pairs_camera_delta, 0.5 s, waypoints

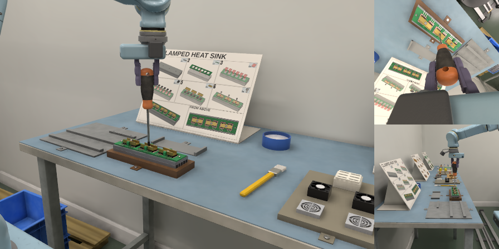R -84 -110 802, -2 96 29, -96 6 -26, 31. Base. Camera 335, 2 -96 -28

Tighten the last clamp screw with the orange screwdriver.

position x=-1 y=-3 z=+1 rotation rx=-0.2 ry=-3.7 rz=-1.4 grip=-9 | base forward=+0 left=+0 turn_left=+0.0
